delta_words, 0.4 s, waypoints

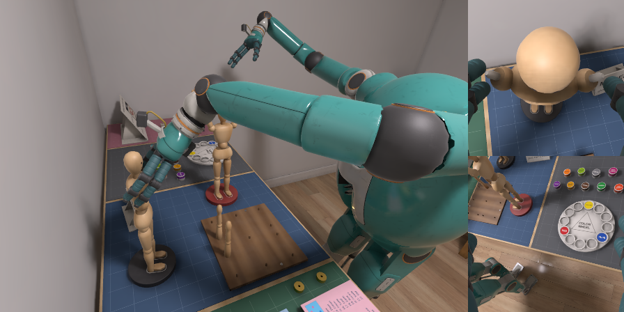R 45 165 1126, -41 67 -63, -64 28 71, 126, tips 0 -75 146, 12 74 147, -12 74 147. L -186 303 424, -65 75 -11, -17 -1 98, 108, tips 0 63 146, 12 -62 146, -12 -61 147. Base. Camera 584, 2 49 87, 100 -4 0

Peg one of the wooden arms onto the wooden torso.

R right 0 L right 30 up 16 away 4 tipaway 0 open 1t500500500i500500500m500500500 B500500500
